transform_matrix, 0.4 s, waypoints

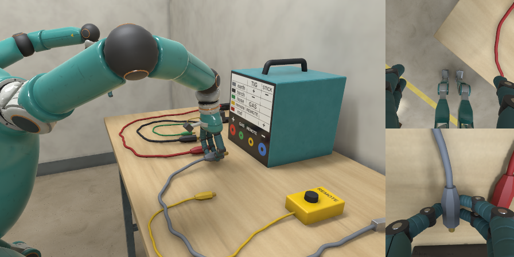R 418 -542 33, 15 -6 -99, 55 84 3, 19, tips 0 -17 144, 12 20 146, -12 19 146. L 508 62 140, 0 0 -100, 0 -100 0, 126, tips 0 75 145, 12 -74 147, -12 -74 147. Base. Camera -274 -884 410, 80 49 -35, 52 -86 0
right matrix: -0.824 0.548 0.145 0.418 0.546 0.836 -0.060 -0.542 -0.155 0.030 -0.988 0.033; gripper: 0.019; thumb: 0.000 -0.017 0.144; index: 0.012 0.020 0.146; middle: -0.012 0.019 0.146
left matrix: 1.000 0.001 0.000 0.508 0.001 -1.000 0.000 0.062 0.000 0.000 -1.000 0.140; gripper: 0.126; thumb: 0.000 0.075 0.145; index: 0.012 -0.074 0.147; middle: -0.012 -0.074 0.147
base: 0.000 0.000 0.000

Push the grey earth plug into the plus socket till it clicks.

right matrix: -0.824 0.548 0.146 0.470 0.546 0.836 -0.060 -0.514 -0.155 0.030 -0.987 0.069; gripper: 0.004; thumb: 0.000 0.024 0.115; index: 0.012 -0.017 0.126; middle: -0.012 -0.017 0.126
